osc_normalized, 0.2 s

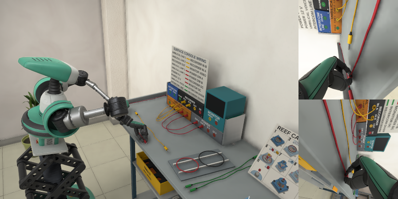R 520 -235 13, -4 -74 -67, 99 -11 7, 0, tips 14 38 124, 16 61 127, 7 44 66, -9 40 58, -21 39 53. L 567 219 16, 12 73 -68, -99 9 -8, 0, tips 12 -37 124, 20 -58 127, 6 -44 67, -10 -40 59, -21 -40 54. Base. Camera -93 -1454 948, 42 80 -43, 88 -47 0

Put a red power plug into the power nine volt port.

[-0.004, 0.003, 0.008, 0.000, 0.000, 0.000, 1.00, 0.000, 0.000, 0.000, 0.000, 0.000, 0.000, 0.000, 0.000, -0.009, 0.000, 0.000, 0.000, -0.003, 0.006, -0.007, 0.001, -0.002, 0.007, 0.000, 0.000, 0.000, 0.99, 0.012, 0.000, -0.003, 0.002, 0.012, -0.001, 0.000, 0.000, -0.009, 0.000, 0.000, 0.000, -0.001, -0.002, -0.007, 0.000, 0.000, 0.000]
